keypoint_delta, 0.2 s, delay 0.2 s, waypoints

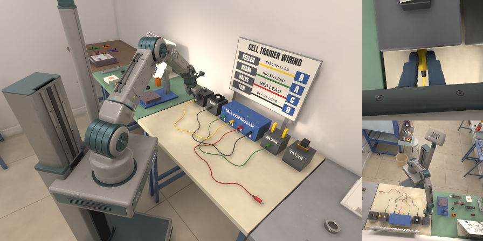R 122 653 1132, 33 91 26, 61 0 -80, 13. Base. Camera 1555, 2 59 81, 100 -4 0

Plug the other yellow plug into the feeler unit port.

R500499500485501516511500483 B500500500
